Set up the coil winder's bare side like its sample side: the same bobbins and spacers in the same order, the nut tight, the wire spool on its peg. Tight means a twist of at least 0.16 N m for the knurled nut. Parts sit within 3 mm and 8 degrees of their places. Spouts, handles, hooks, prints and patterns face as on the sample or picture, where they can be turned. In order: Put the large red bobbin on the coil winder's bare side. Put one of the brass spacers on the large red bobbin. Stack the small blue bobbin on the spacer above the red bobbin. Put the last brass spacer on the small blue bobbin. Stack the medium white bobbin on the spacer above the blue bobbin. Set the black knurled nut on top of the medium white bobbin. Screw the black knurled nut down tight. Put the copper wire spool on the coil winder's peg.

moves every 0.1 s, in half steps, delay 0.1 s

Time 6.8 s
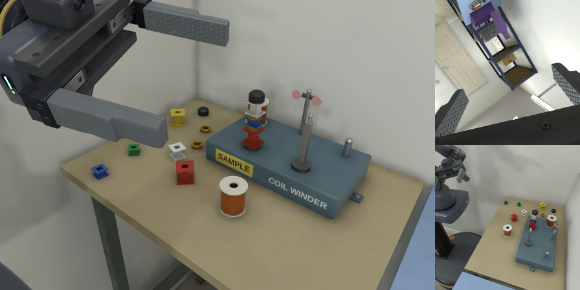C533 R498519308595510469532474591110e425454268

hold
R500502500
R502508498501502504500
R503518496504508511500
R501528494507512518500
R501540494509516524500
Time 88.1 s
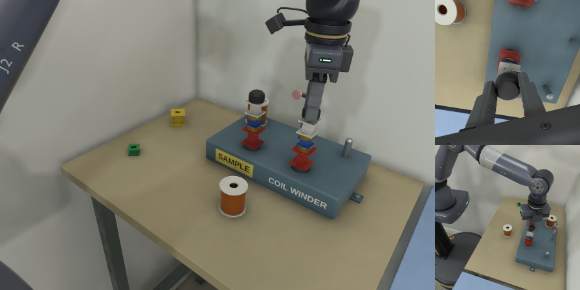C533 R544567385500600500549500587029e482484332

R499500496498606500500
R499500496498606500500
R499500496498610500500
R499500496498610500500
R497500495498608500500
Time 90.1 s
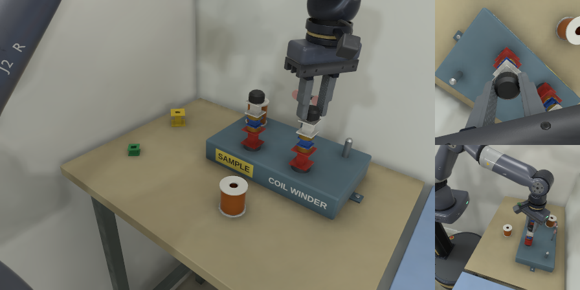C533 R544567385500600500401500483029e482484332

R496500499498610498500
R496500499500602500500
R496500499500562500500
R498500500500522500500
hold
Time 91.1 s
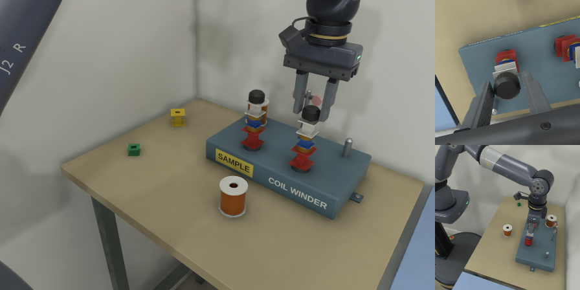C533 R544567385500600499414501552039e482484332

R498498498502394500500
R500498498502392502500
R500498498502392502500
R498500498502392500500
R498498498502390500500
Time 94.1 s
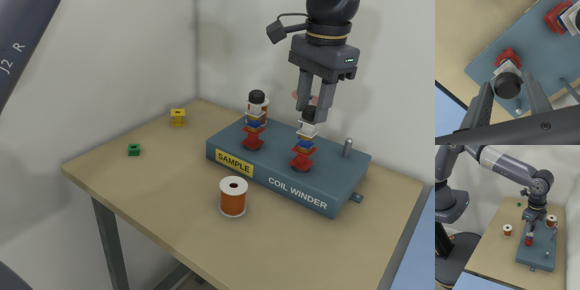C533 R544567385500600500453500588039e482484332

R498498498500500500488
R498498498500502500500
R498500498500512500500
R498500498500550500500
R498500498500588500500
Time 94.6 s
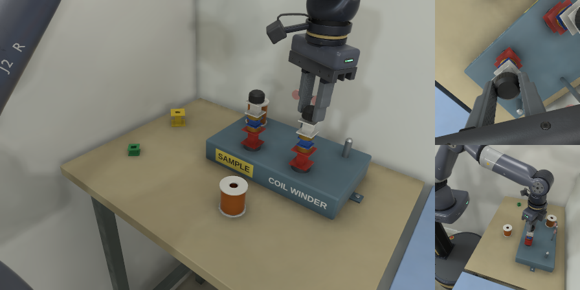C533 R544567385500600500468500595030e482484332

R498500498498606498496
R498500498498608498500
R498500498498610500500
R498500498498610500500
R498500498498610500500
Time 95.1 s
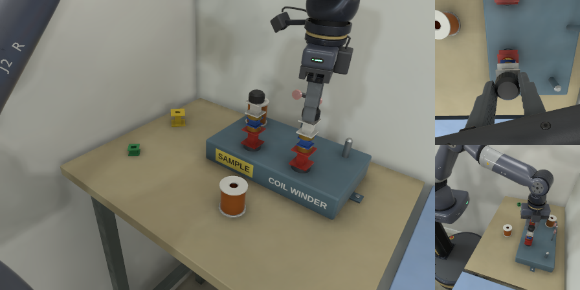C533 R544567385500600500557500582030e482484332

R499498496498608500500
R499500496498610500500
R497500495498608500500
R497500495498608500500
R497500495498610500500
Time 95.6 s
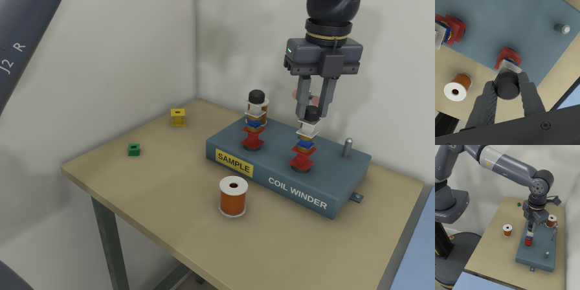C533 R544568385501600500600499493029e482484332

R496500497498608500500
R496500497498610500500
R496500497498610500500
R496500497498608500500
R496500497498608500500
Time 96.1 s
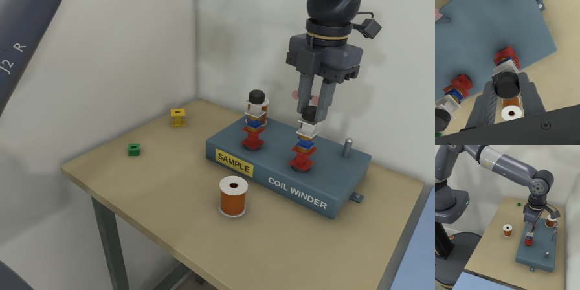C533 R545568385500600500535500406029e483484332

R496500497498608500500
R496500497498610500500
R496500497498610500500
R496500497498608500500
R496500497496608499500
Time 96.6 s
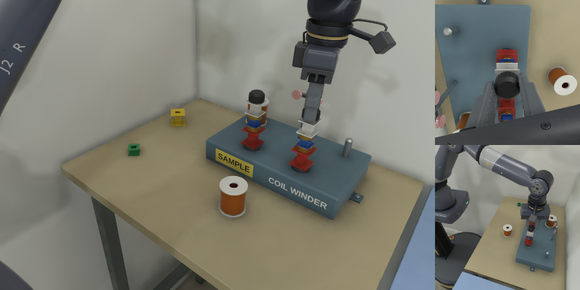C533 R544568385500600501438501422029e482484331

R496500497496610499500
R496500497498610500500
R496500497498608500500
R496500497498610500500
R496500497498610500500
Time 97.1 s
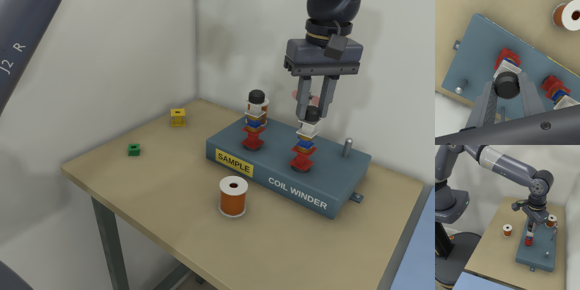C533 R544568385500600500400500503029e482484332

R496500497498602500500
R496500497498562500500
R496500497500520500500
R496500497500504500500
hold
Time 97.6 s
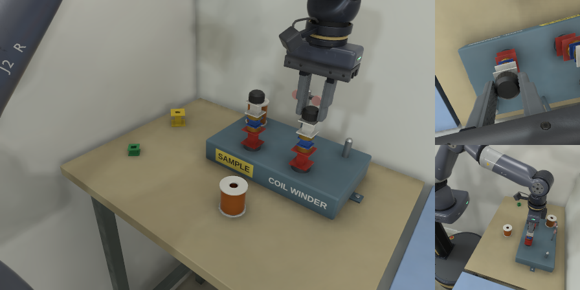C533 R544568385500600500419500559029e482484332

hold
R496498497498496500510
R496498497498486500500
R496498497500450500500
R500498500502412500500
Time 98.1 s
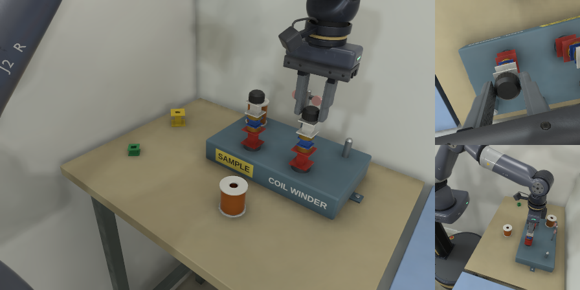C533 R544568384500600499414501552039e482484332

R500500500502396502500
R500500498502390502500
R498498498502390500500
R498496498502390500500
R498498500502392500500
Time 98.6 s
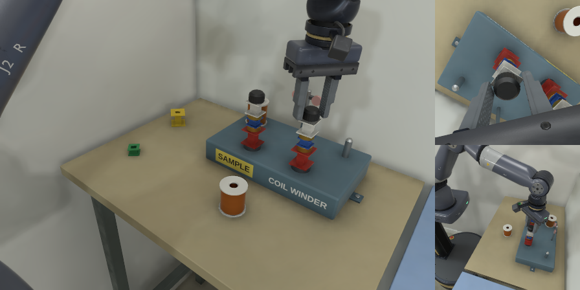C533 R544568385500600500410500456039e482484332

R500498498502390502500
R498498498500390502500
R498498498500392500500
R498498498502390500500
R498498498502392502500
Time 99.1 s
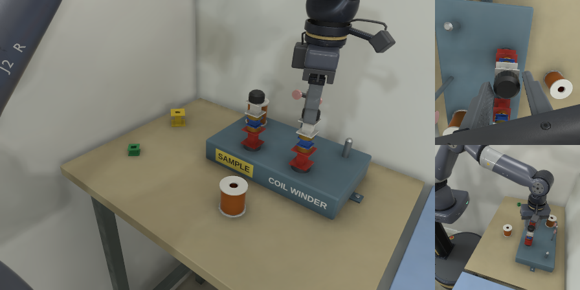C533 R544568385501600500492500400039e482484332

R500500498502390502500
R500500500502390500500
R498498498502394500500
R498496498500392500500
R498498498500390500500
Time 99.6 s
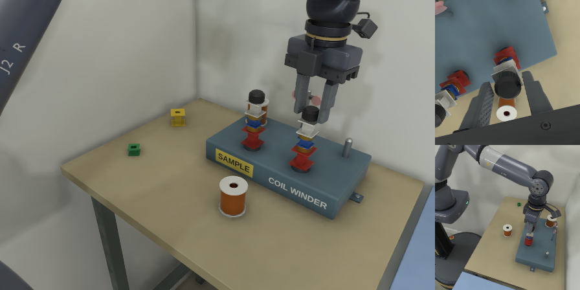C533 R544568385500600500582500442039e482484332

R498498500502392502500
R498498498502392502500
R500500498500390500500
R498498498500392500500
R498498498502390502500
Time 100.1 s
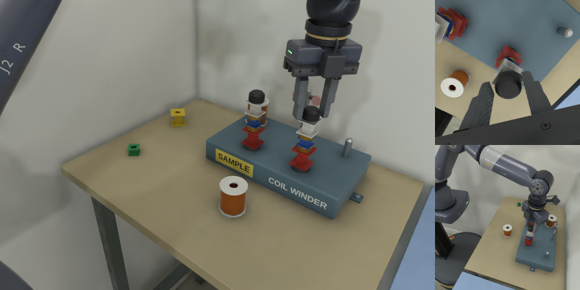C533 R544568385501600500591500541039e482484332

R498498498502390502500
R498498498502392500500
R498498500502390500500
R500498498502392500500
R500500498502392500500
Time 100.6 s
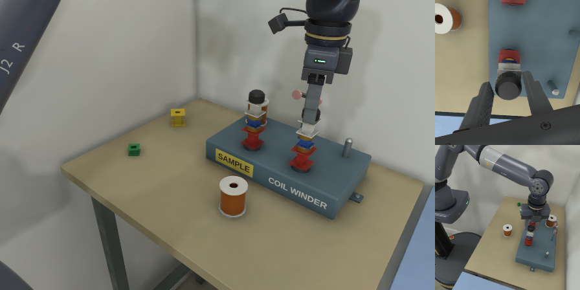C533 R544568385500600500500500600039e482484332

R498498498500398500500
R498498498500436500500
R498498498500478500500
hold
hold
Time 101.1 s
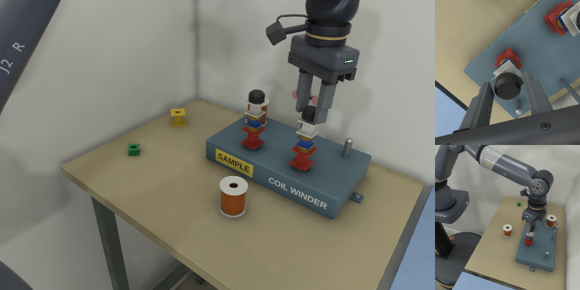C533 R544568385501600500453501588039e482484332

R498498500500504500488
R498498500500512500500
R500498498500548500500
R498498498500588500500
R498498498500606498500
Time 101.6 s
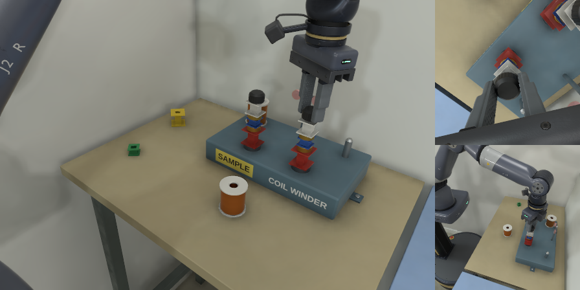C533 R544568385500600500487500599030e482484332

R498498498498610498496
R498498498498610500500
R498498498498610500500
R499498496498608500500
R499498496498608500500
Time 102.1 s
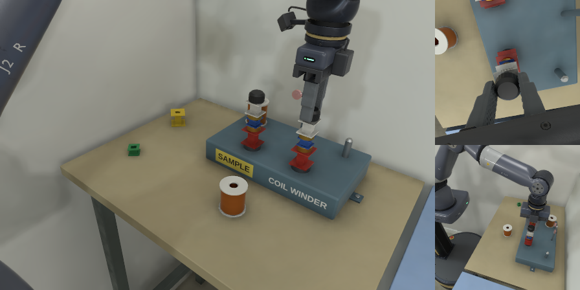C533 R544568385500600500573500569029e482484332

R499498496498608500500
R497498495498608500500
R497498495498610500500
R497498495496608499500
R497498495496608499500
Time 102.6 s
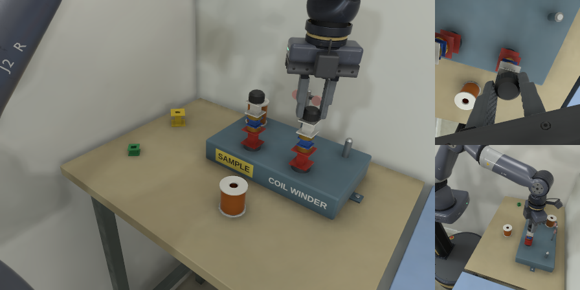C533 R545568385501600501596500472029e482484332

R497498495498608500500
R497498495498608500500
R495498497498610500500
R495498497498608500500
R495500497498608500500
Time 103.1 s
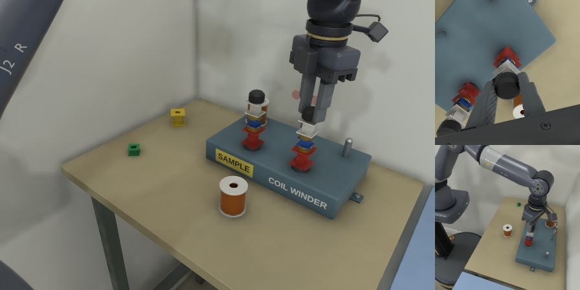C533 R545568385501600500526500403029e483484332

R495500497498610500500
R495500497498610500500
R496500497498610500500
R496500499498608500500
R496500499498608500500
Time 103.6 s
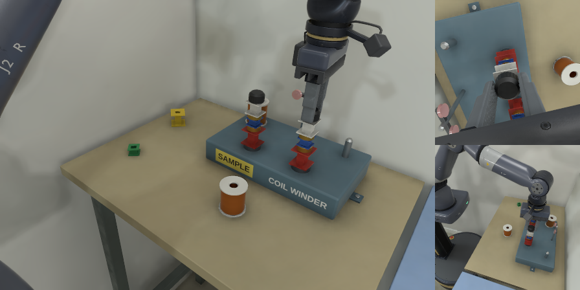C533 R545568385501600500430501429029e482484332

R496500499498608500500
R496500499498610500500
R496500499498610500500
R496500499498608500500
R496500499498602500500
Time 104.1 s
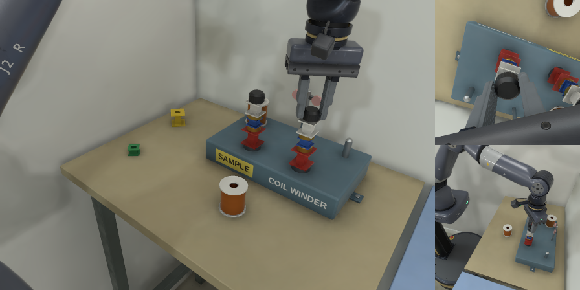C533 R544568385500600500403500524029e483484332

R498500500500564498500
hold
R498498500500502500500
hold
R498498500500500500500
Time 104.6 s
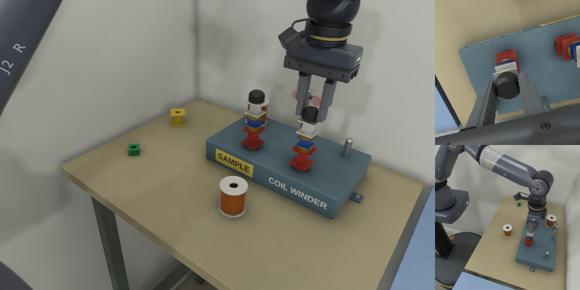C533 R544568385500600500419500559029e483484332

R498498500500500500510
R498498500500498500500
R498498498500488500500
R498500498500450500500
R498498498502412500500
R498498498502394502500
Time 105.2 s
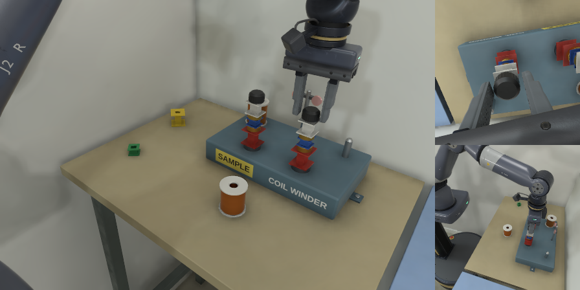C533 R544568385501600500403501526039e482484332

R500498498502392502500
R500500498502392500500
R498498498502390500500
R498498498500392500500
R498498498500392502500
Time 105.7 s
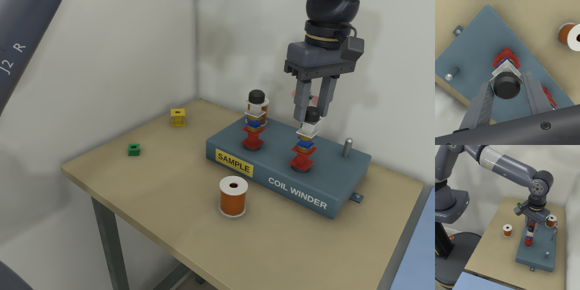C533 R544568385500600500421500438039e482484332

R498498498502392502500
R498498498502390502500
R498498498502390500500
R500498500502392500500
R500498498502392502500
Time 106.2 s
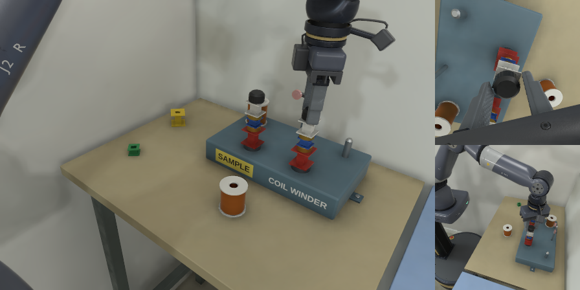C533 R544568385501600500513500401039e482484332

R498500498500390502500
R498498498500394500500
R498498498502392500500
R498498498502392502500
R498498498502390502500
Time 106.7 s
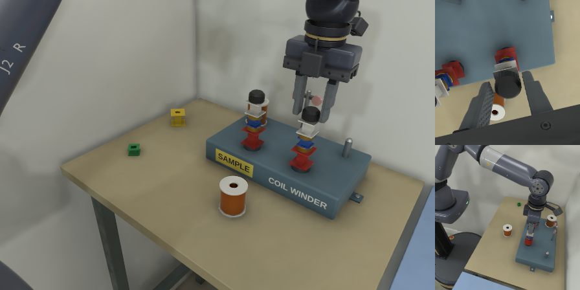C533 R544568385500600500592500461039e483484332

R498498500502390500500
R498498498502392500500
R498498498500392500500
R500498498500394500500
R500498500502392502500
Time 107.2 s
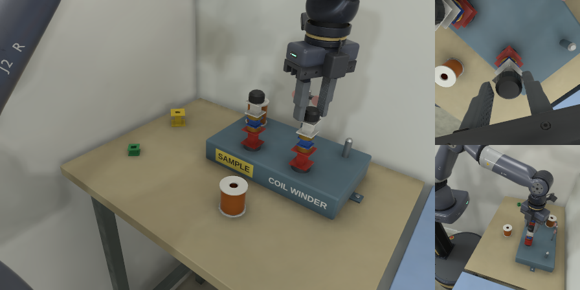C533 R544568385501600500580500560039e482484332

R498500498502392502500
R498500498502392500500
R498498498502390500500
R498498498502394500500
R500498498500400500500
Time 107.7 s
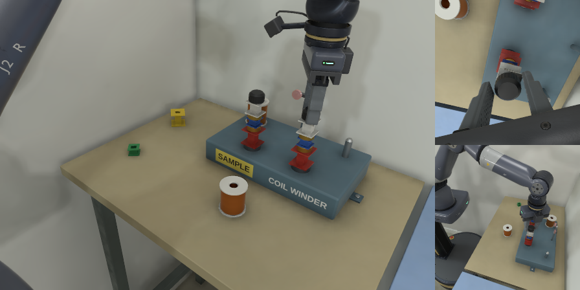C533 R544568385500600500489500599039e482484332

R500498498500438500500
hold
R498498498
R498498498500500500500
hold
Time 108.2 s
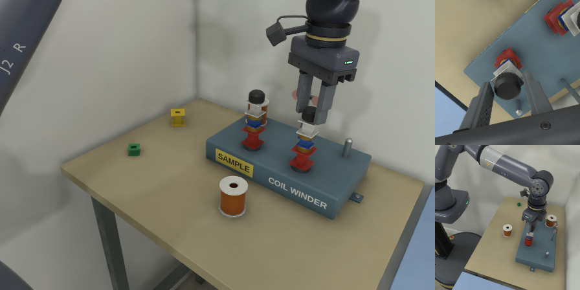C533 R544568385501600500453501588039e482484332

hold
R498498498500502500488
R498498498500512500500
R498498498500550500500
R498498500500588498500
R498498498498604498500
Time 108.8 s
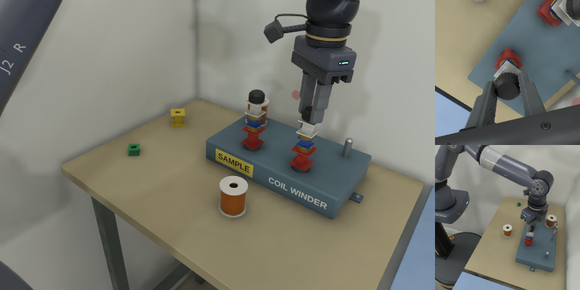C533 R544568385501600500487500599030e482484332

R498498498498610500496
R498498498500610500500
R498498498498608498500
R499498496498610498500
R499498496498610500500
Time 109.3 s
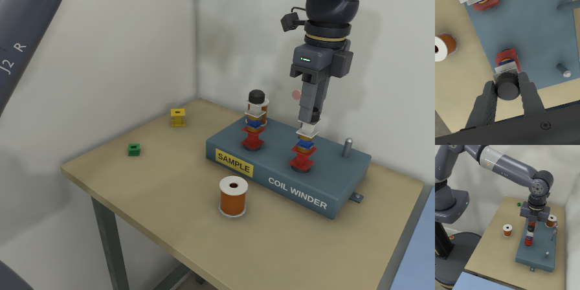C533 R544568385501600500579499561029e482484332

R499498496498608500500
R497498495498608500500
R497498495498608500500
R497498495498608500500
R497498495498608500500
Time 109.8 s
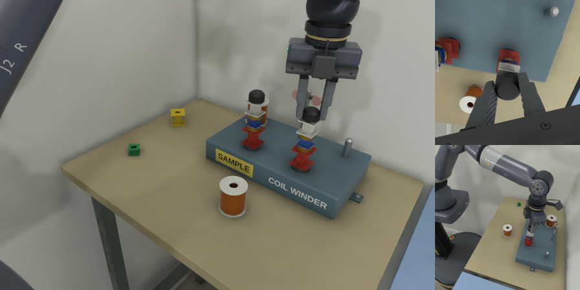C533 R545568385501600500593499463029e482484332

R497498495498608500500
R495498495498610500500
R495498495498608500500
R495498497498608500500
R495498497498610500500
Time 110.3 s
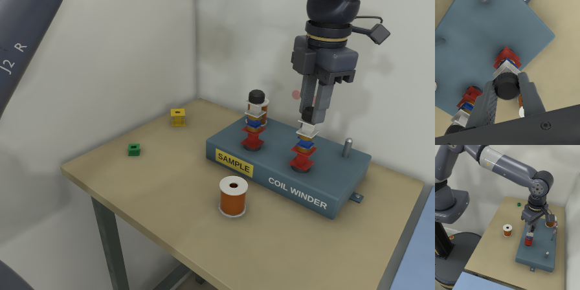C533 R545568385501600500506500400029e482484332

R495498497498610500500
R495498497498610500500
R495498497498608500500
R494498499498610500500
R496498499498606500500
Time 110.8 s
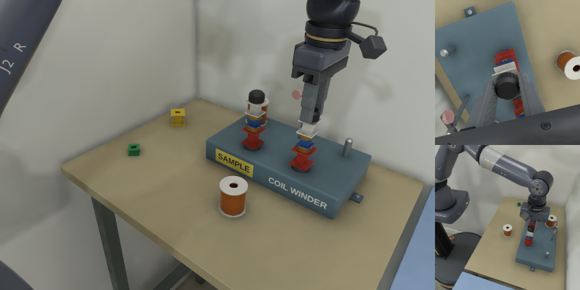C533 R545568385501600500416501445029e482484332

R496498499500608500500
R496498499500608500500
R496498499498610500500
R496498499498610500500
R496498499498602500500
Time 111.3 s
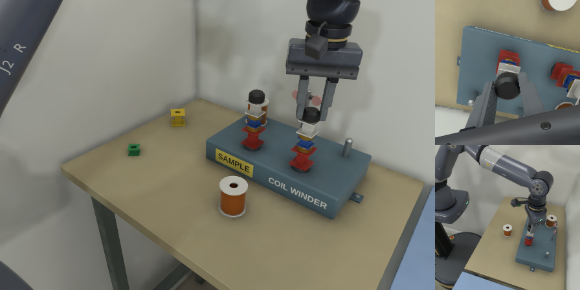C533 R544568385500600500406500535029e483484332

R498498500500562498500
hold
R498498500500504500500
hold
hold
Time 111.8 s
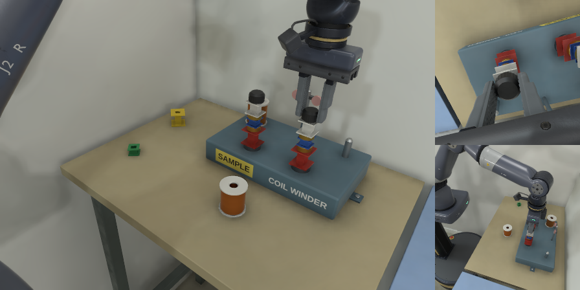C533 R544568385500600500420500560029e483484332

R498498500500496500510
R498498500500488500500
R498498500500452500500
R498498498500416500500
R498498498502400502500
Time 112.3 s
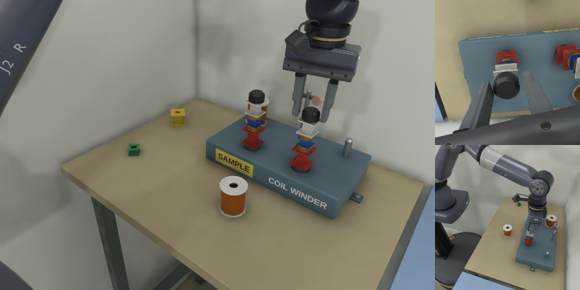C533 R544568385501600499404501528039e482484332

R498498498502396502500
R501500496502396500500
R498498498502396500500
R498498498502394502500
R498498498500396502500
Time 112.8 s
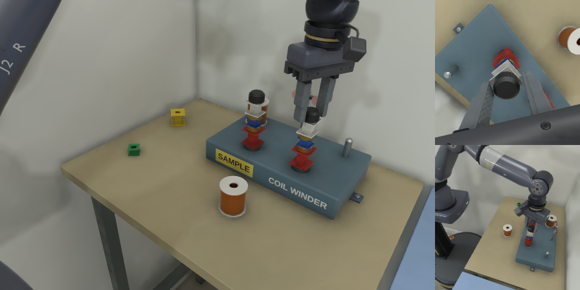C533 R544568385500600500424500435039e483484332

R500498498500396500500
R498498500502396500500
R498498498502396502500
R498498498502398502500
R500500498502394502500
